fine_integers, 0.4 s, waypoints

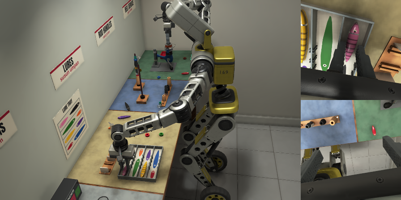R 272 -298 328, 0 0 -100, 0 -100 0, 110. L 412 589 32, 0 0 -100, 100 -4 0, 20. Base. Camera 41 1533 1033, 18 -82 -54, -98 -15 -10
27177,-29796,32829,-31406,2,-3,11000,41177,58898,3224,-22595,-21799,-32,2008,0,0,0

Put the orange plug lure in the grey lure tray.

27177,-29778,32829,-31406,4,-4,11000,40900,57137,6163,-23149,-21208,-43,3008,-29,2,-4
